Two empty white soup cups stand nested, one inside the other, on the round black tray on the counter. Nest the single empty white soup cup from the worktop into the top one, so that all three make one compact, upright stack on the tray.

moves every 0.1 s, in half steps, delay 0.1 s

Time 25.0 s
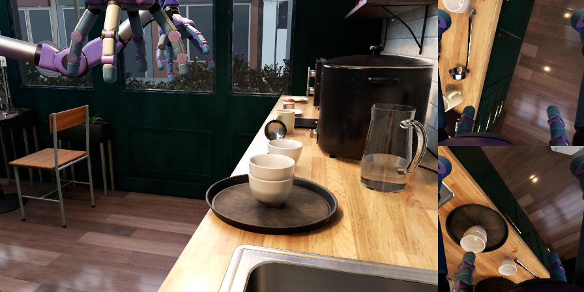C516 R455512429500600500504500600195t500390679i609500679m500609679r391500679 L473519566530587462427496432195t500610679i610500679m500390679r390500679

hold
Ri503500499r497500499
Ri513500494r487500494
Ri523500489r477500489
Ri526500486r474500486
Ri521500486r479500486
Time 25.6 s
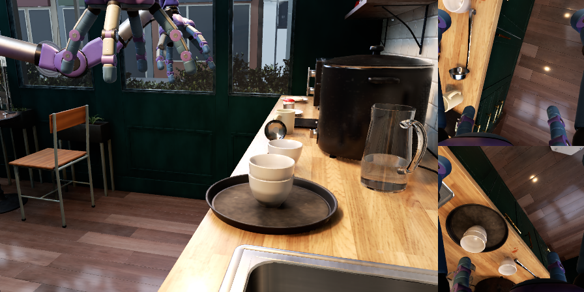C516 R455512429500600500504500600195t500390679i627500672m500609679r373500672 L473519566530587462427496432195t500610679i610500679m500390679r390500679

Ri514500489r486500489
Ri509500493r491500493
hold
Rt500501500m500499500
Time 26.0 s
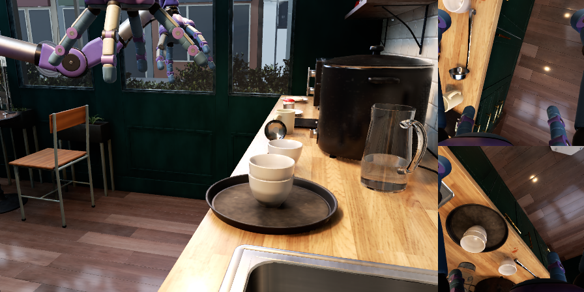C516 R455512429500600500504500600195t500390679i646500658m500609679r354500658 L473519566530587462427496432195t500610679i610500679m500390679r390500679

R511500506504498498500t500512500m500488500
R529500512511494496500
R550498521522490491500t500510500m500489500
R568496530531486486500t500506499m500490499
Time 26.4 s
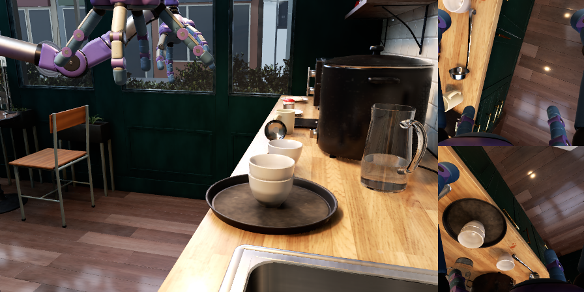C516 R460512431502600505501495600177t500402679i645500659m500598679r355500659 L473519566530587462427496432195t500610679i610500679m500390679r390500679

R583498539539484482500t500505500m500489500
R596498546544484479500t500506500m500489500
R602500548547484475500t500507500m500495500
R600500547549486472500t500508500m500496500
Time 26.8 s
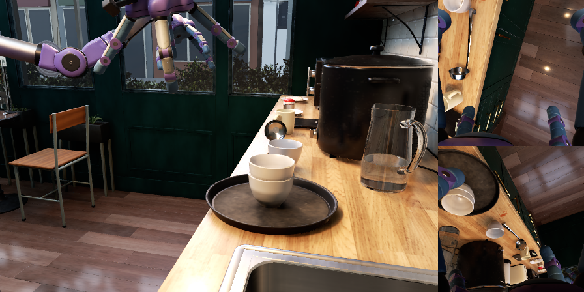C516 R478511440512593535487467593157t500409679i645500659m500586679r355500659 L473519566530587462427496432195t500610679i610500679m500390679r390500679

R596500546549490469500t500508500m500496500
R591502545550492468500t500499500i501500499m500495500r499500499
R584502542547496468500t500507501i498500502m500481500r502500502
R574502535543502467500t500502500i501500499m500499500r499500499
